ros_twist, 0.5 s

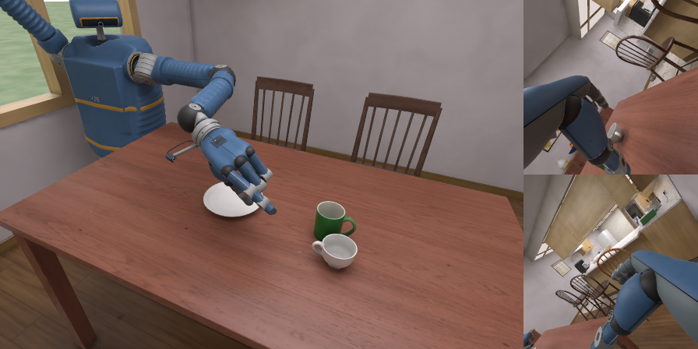R 654 -1 1014, 3 97 -24, 99 -1 11, 154, tips 26 -17 196, 37 167 199, 7 168 200, -22 168 194. L 584 1120 882, -5 64 -76, -61 -63 -49, 101, tips 27 12 197, 27 -160 199, 10 -70 120, -18 -64 107. Camera 1147 1369 1360, -78 -33 -54, -41 91 3

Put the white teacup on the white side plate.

right_twist: {linear: {x: 0.000, y: 0.000, z: 0.000}, angular: {x: 0.00, y: 0.00, z: 0.00}}
right_gripper: {position: 0.154}
right_thumb: {thumb_x: 0.000, thumb_y: 0.000, thumb_z: 0.000}
right_index: {index_x: 0.000, index_y: 0.000, index_z: 0.000}
right_middle: {middle_x: 0.000, middle_y: 0.000, middle_z: 0.000}
right_ring: {ring_x: 0.000, ring_y: 0.000, ring_z: 0.000}
left_twist: {linear: {x: 0.001, y: 0.046, z: 0.013}, angular: {x: 0.18, y: 0.26, z: -0.22}}
left_gripper: {position: 0.060}
left_thumb: {thumb_x: 0.000, thumb_y: -0.038, thumb_z: 0.000}
left_index: {index_x: 0.000, index_y: 0.033, index_z: -0.001}
left_middle: {middle_x: 0.000, middle_y: 0.000, middle_z: 0.000}
left_ring: {ring_x: 0.000, ring_y: 0.000, ring_z: 0.000}
